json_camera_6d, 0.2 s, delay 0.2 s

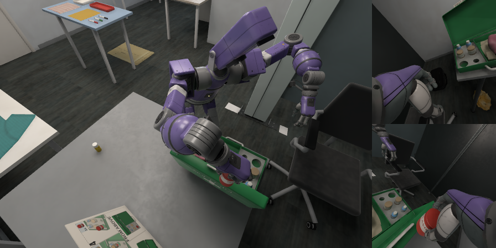R 140 159 536, -1 61 79, 97 20 -14, 43, tips 15 15 124, 24 74 125, 6 73 125, -10 42 56. L 591 -22 909, -1 61 79, 7 -79 61, 45, tips 15 -17 124, 24 -76 125, 7 -77 125, -10 -40 66. Base. Camera 1648, 1 -61 -79
{"right": {"position": [0.140, 0.159, 0.536], "rotation": [0.248, -0.767, 0.591, 0.969, 0.203, -0.143], "gripper": 0.043, "thumb": [0.015, 0.015, 0.124], "index": [0.024, 0.074, 0.125], "middle": [0.006, 0.073, 0.125], "ring": [-0.010, 0.042, 0.056]}, "left": {"position": [0.591, -0.022, 0.909], "rotation": [-0.997, -0.066, 0.035, 0.073, -0.789, 0.610], "gripper": 0.045, "thumb": [0.015, -0.017, 0.124], "index": [0.024, -0.076, 0.125], "middle": [0.007, -0.077, 0.125], "ring": [-0.010, -0.040, 0.066]}, "base": [0.000, 0.000, 0.000]}

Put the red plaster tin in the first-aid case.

{"right": {"position": [0.141, 0.160, 0.535], "rotation": [0.248, -0.767, 0.592, 0.969, 0.204, -0.142], "gripper": 0.028, "thumb": [0.016, 0.034, 0.121], "index": [0.023, 0.064, 0.123], "middle": [0.006, 0.063, 0.122], "ring": [-0.010, 0.042, 0.057]}, "left": {"position": [0.591, -0.021, 0.909], "rotation": [-0.997, -0.066, 0.034, 0.074, -0.789, 0.610], "gripper": 0.045, "thumb": [0.015, -0.017, 0.124], "index": [0.024, -0.076, 0.125], "middle": [0.007, -0.078, 0.125], "ring": [-0.010, -0.040, 0.066]}, "base": [-0.005, 0.060, 0.001]}
